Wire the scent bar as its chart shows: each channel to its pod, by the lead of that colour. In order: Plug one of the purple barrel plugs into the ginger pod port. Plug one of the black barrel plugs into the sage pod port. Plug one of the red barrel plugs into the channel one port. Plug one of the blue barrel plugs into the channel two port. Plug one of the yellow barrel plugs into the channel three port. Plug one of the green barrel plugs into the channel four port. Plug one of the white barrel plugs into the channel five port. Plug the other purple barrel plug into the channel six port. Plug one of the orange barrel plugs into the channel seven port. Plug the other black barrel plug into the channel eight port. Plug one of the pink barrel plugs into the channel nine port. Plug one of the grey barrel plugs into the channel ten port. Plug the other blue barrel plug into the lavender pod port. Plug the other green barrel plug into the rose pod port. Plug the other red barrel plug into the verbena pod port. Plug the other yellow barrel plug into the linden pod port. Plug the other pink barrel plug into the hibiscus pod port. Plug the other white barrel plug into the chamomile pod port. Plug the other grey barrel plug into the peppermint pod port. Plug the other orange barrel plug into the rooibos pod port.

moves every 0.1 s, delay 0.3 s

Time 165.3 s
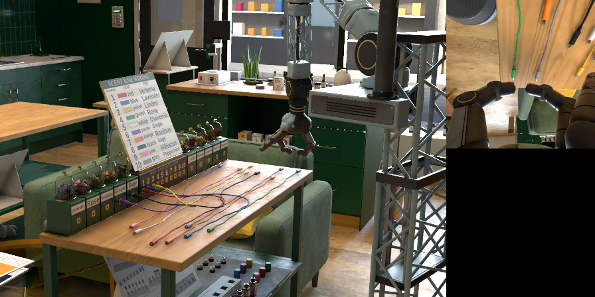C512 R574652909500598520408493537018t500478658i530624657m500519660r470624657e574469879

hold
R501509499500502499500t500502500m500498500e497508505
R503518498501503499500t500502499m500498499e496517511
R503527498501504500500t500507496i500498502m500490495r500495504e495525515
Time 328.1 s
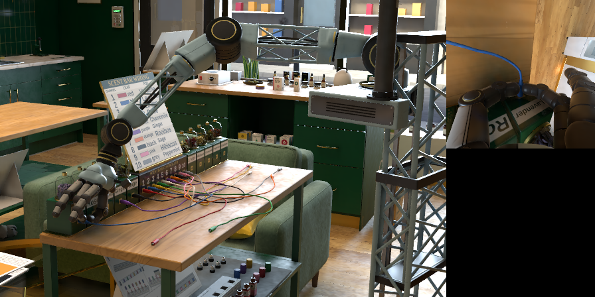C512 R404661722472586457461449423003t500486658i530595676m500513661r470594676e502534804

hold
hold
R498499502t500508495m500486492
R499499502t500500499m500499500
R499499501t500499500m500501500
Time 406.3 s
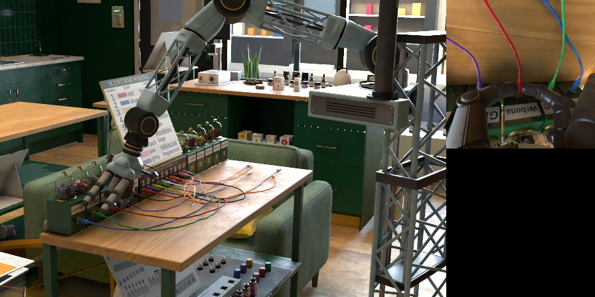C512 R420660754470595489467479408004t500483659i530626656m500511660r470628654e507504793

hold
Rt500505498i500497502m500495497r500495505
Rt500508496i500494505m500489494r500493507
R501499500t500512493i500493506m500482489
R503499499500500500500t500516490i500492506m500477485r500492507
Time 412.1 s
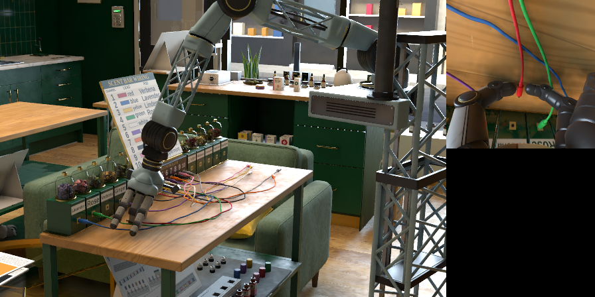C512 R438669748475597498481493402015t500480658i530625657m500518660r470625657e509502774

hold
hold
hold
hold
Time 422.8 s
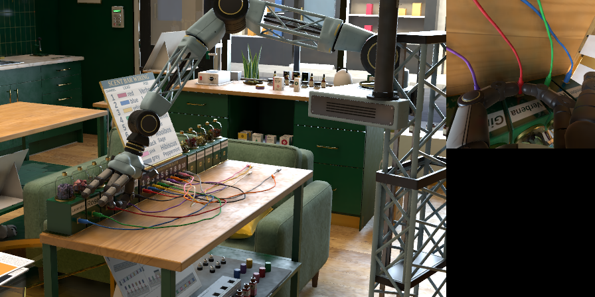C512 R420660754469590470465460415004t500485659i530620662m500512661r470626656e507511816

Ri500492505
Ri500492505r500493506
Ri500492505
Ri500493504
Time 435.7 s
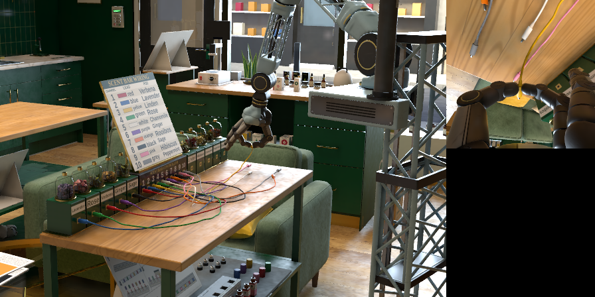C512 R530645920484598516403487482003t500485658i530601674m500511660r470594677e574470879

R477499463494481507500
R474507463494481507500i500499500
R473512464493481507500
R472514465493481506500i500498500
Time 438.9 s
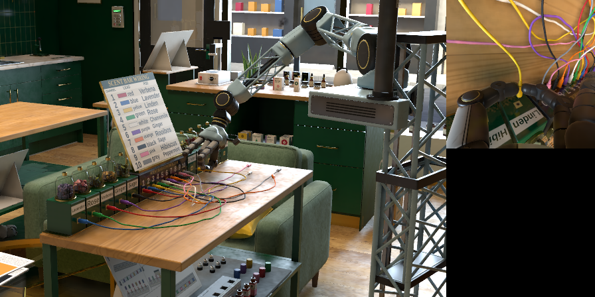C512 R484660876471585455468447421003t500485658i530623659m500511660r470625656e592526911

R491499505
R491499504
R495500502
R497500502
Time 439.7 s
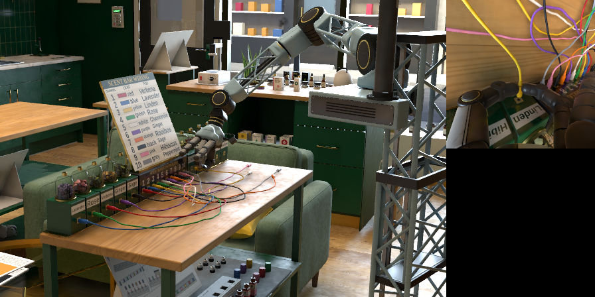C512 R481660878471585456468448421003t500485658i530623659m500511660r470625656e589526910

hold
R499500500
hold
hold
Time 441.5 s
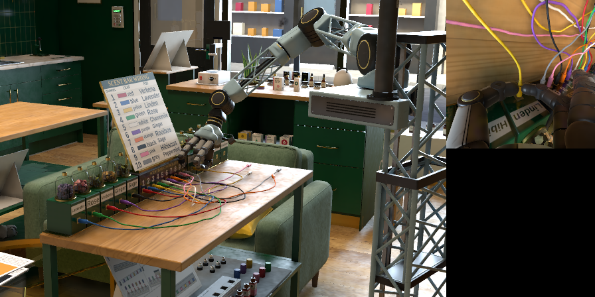C512 R480660879470585456469448420003t500485658i530606671m500511661r470615665e590527910

R489500505
R488499505i500497501
R491500504
Ri500497501r500492505
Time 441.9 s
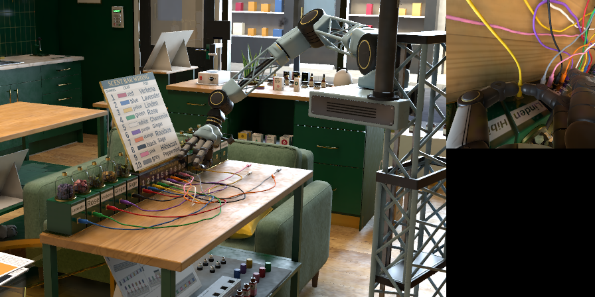C512 R478660879471585456471448420003t500485658i530599675m500511661r470615664e588529910

R495500502
R498499501
R500500500
R501500499
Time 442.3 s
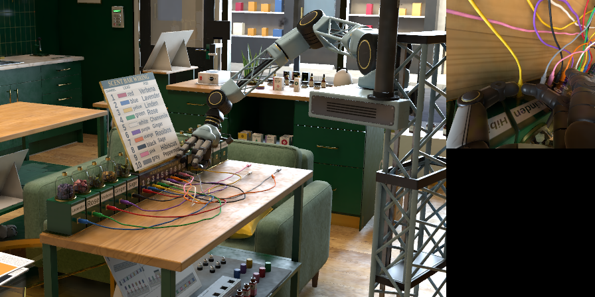C512 R478660879471585455471448420003t500485658i530595676m500511661r470616664e588529910

R499500500
R497500501
R496500502
R494500502
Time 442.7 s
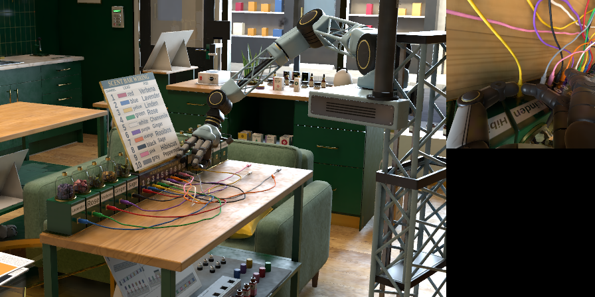C512 R478660879470585456470448420003t500485659i530595676m500511661r470616663e588528910

R495500502
R496500502
hold
hold
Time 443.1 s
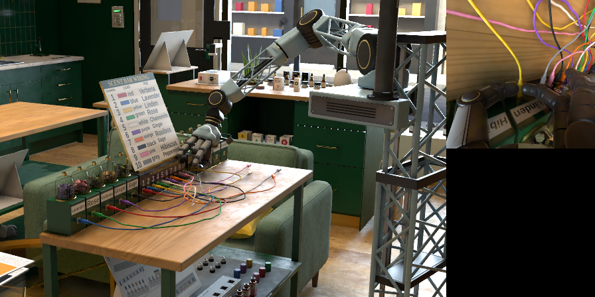C512 R478660879471585456470448420003t500485658i530595676m500511661r470616663e588529910

R497500501t500509495m500486492r500496503
R498500501t500500499m500499500r500500501
R499500500t500499500m500501500r500499500
Rt500499500r500499500
R498500500500501499500t500499500m500501500r500501499
R499500501t500498500m500501500r500499501
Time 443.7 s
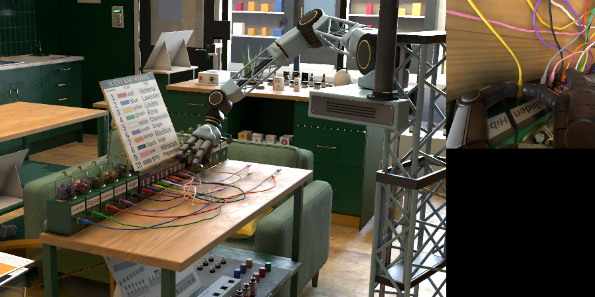C512 R478660880471585456470448420004t500484658i530595676m500511661r470617663e588528910

R501496502t500494500i500502499m500506500r500500501
R504492503t500493500i500515492m500509499r500502498
R508487505t500497500i500520489m500506499r500506495
R512485505i500519488m500502499r500508494
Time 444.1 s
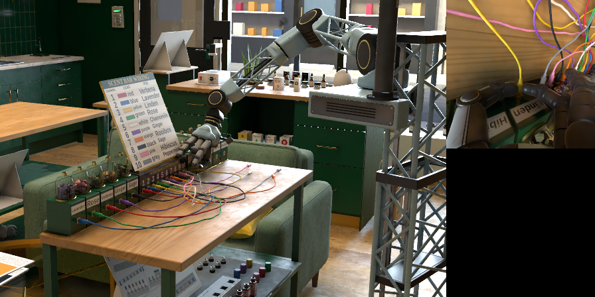C512 R478660880471585456470448420007t500483658i530595676m500513661r470617663e588528910

R514484505i500515489r500505496
R515486503i500510492r500502498
R510492502i500506494
Ri500503497
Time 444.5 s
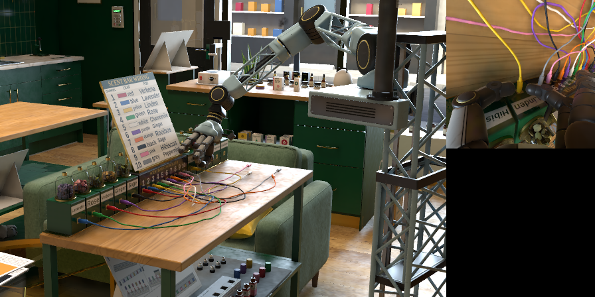C512 R481655881471585457469449420018t500478658i530616665m500520660r470624658e593522910

hold
hold
hold
R510495503502502500500
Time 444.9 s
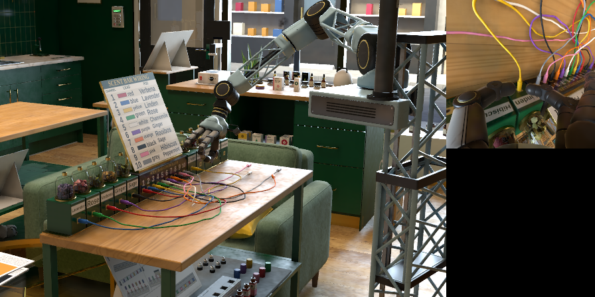C512 R484652882471585456469449420018t500478658i530623658m500519660r470624657e595520911

R519491507504504500500
R530487513507508499500
R534488518509511498500
R536490524511513497500
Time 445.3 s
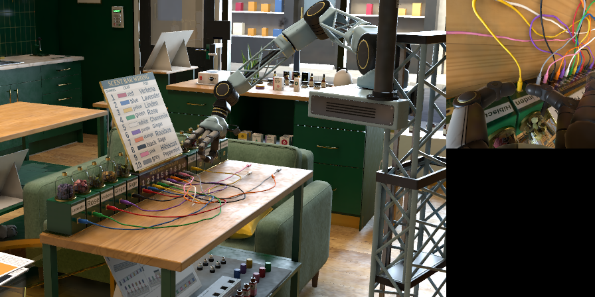C512 R485652882471586457468449420018t500478658i530624657m500519660r470624657e596519910

R536493527512514496500
R534494530512515495500
R532496531512515495500
R531498531512515495500
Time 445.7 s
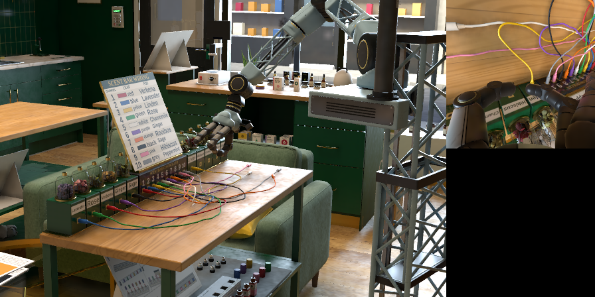C512 R498647890468590472456459420018t500478658i530624657m500519660r470624657e601501907

R531499532512514494500
R529498532511514493500
R527499531511514493500
R527499531511514493500
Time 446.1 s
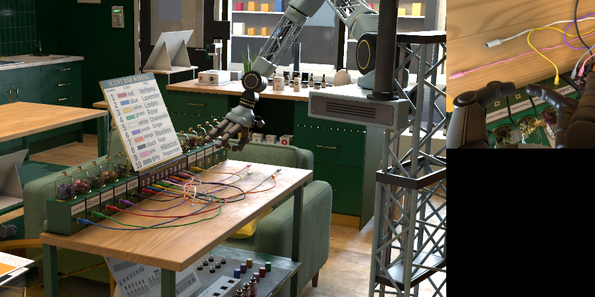C512 R513646904470595496436476427018t500478658i530624657m500519660r470624657e589478892

R526500530511513492500
R527500530510513491500
R527500531510514491500
R528500533510515491500
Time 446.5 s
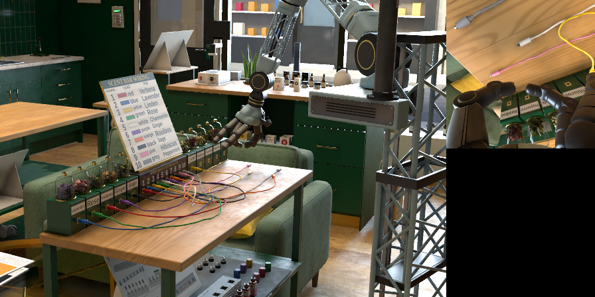C512 R524646915477597512423490437018t500478658i530624657m500519660r470624657e577472882

R528500533510515490500
R528505532510514490500
R528511530509514490500
R523519524507511491500
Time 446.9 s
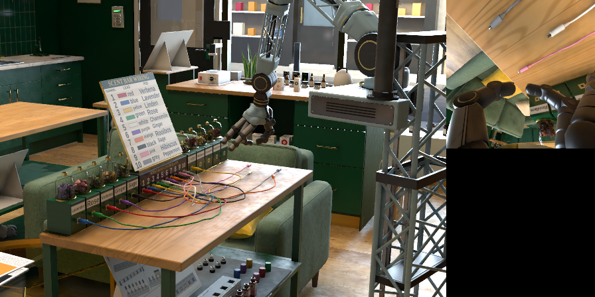C512 R537646930493596528411507455018t500478658i530624657m500519660r470624657e555473868

R514527515505507493500
R506529506503503496500
R501525501
R499516500
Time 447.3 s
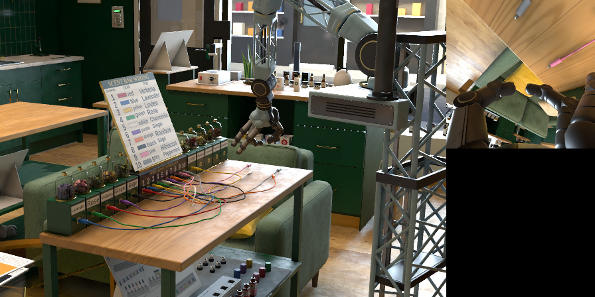C512 R547650942510592537406521472018t500478658i530624657m500519660r470624657e541485863

hold
R501503499
R504501498
R507501497
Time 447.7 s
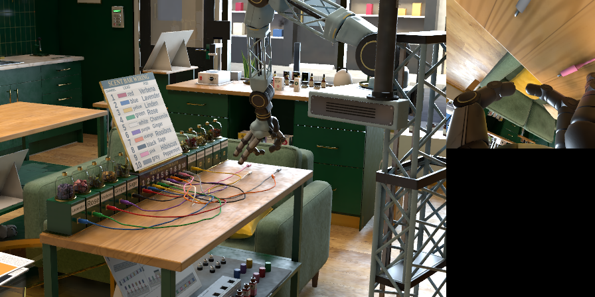C512 R548659943512591539406524474018t500478658i530624657m500519660r470624657e536493862

R508500496
R509499495
R511499495
R514500494
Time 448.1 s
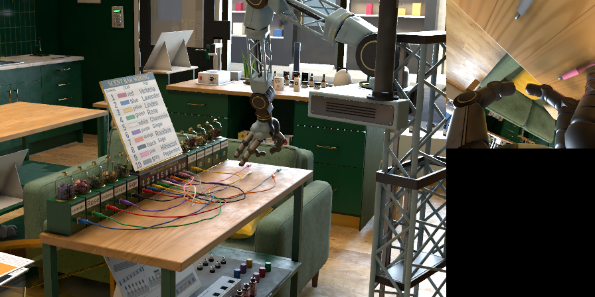C512 R550659942513591539406524474018t500478658i530624657m500519660r470624657e536493862

R516501493
R513500494
R507498496
R501493500
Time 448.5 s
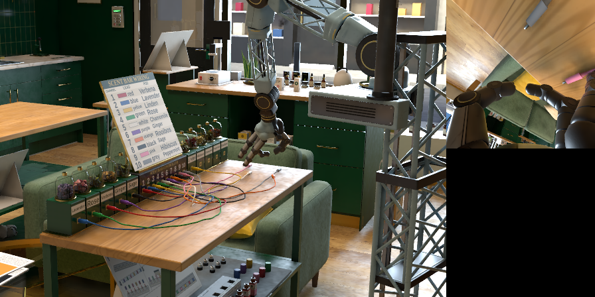C512 R555659940512591539406524474018t500478658i530624657m500519660r470624657e536492862

R500486500
R500485500
R500490500
hold
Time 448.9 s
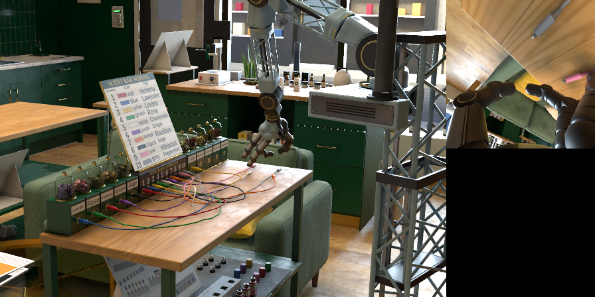C512 R557658938512591539406524474018t500478658i530624657m500519660r470624657e537489861

hold
hold
R495492497499505501500
R489485494497509503500
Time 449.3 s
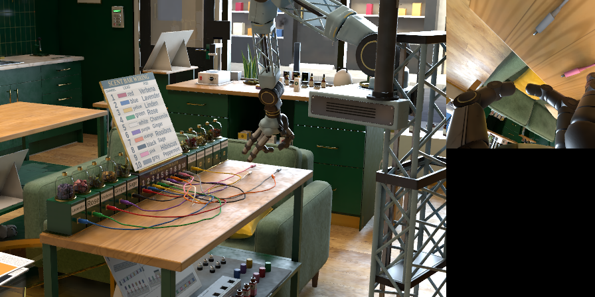C512 R557654938512591539406524474018t500478658i530624657m500519660r470624657e538487861

R485482493496514505500
R486485492495516507500
R484489492495518508500
R483490491495518508500
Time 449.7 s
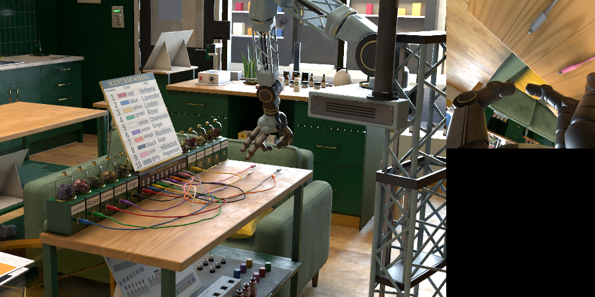C512 R554650937513592536404521481018t500478658i530624657m500519660r470624657e542481861

R483494490495518508500
R482497490496518509500
R483502490497518509500
R483505490497518509500
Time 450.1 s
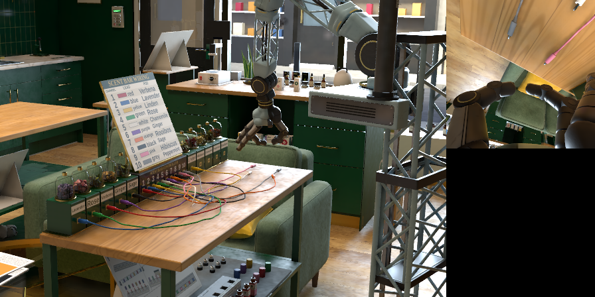C512 R548646933511596527401511505018t500478658i530624657m500519660r470624657e550475865

R482509490498517509500
R482512491499516509500
R484515491499511506500
R487514492
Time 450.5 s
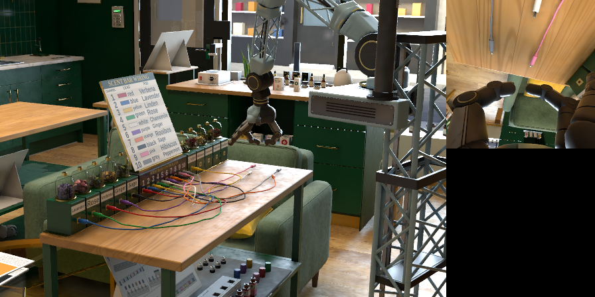C512 R541647929506598521405499530018t500478658i530624657m500519660r470624657e552475867

R492509495500501501500
hold
hold
hold
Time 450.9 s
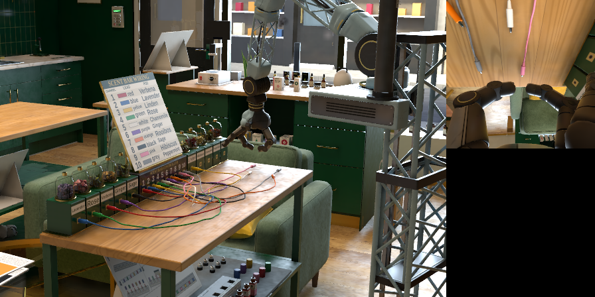C512 R535653926502598520409494542018t500478658i530624657m500519660r470624657e550479868

hold
R498509500t500503499m500497500
R496518502500501500500t500504498i500498502m500494498r500499502
R495527502t500501499i500501500m500499500r500501500
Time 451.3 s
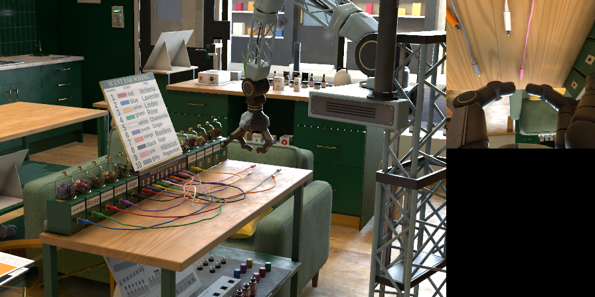C512 R534653926502598520410493542018t500478658i530624657m500519660r470624657e550479868

R495529503500502500500t500501499i500500501m500497499r500500501
R497527501t500506497i500496504m500490495r500496504
R498523501t500499500i500499500m500499500r500499500
R499518501t500500501i500502498m500503502r500501499
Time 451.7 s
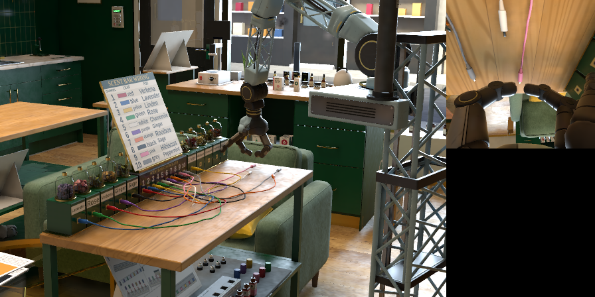C512 R533659926502598520410493543012t500481657i530624657m500516659r470625657e547484870

R500513500t500498502
hold
R500503500
hold
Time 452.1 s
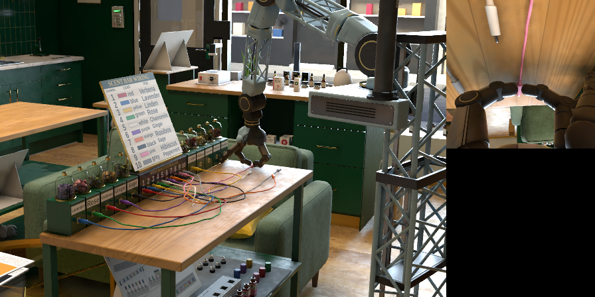C512 R532669927503598520411493544009t500482657i530623658m500514659r470624657e544494873

Rt500498503
hold
Rt500502502m500497500
R499504500t500503502m500496501
Rm500495500
Rt500501500i500500501m500496498r500499501
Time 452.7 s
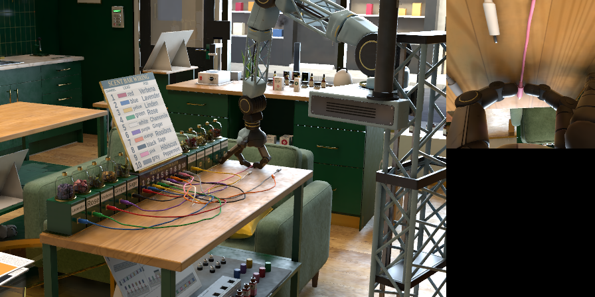C512 R532670927503598520411493544010t500483656i530624657m500516660r470625657e544494873

Ri500497502r500496503
Rt500501500i500496503m500495498r500495504
Ri500498502r500495504
Ri500502498r500497503
